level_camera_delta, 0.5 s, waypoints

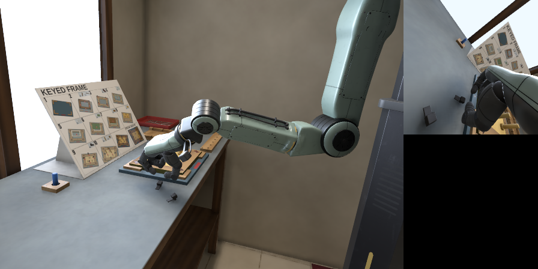R -100 352 741, 1 95 32, -94 -10 33, 14, tips 22 33 128, 23 79 131, 8 53 89, -14 48 79. Base. Camera 374, 2 28 96, 100 -7 0

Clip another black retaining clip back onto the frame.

R498526497500498500501t500499500i500500500m500500500r500500500 B500500500
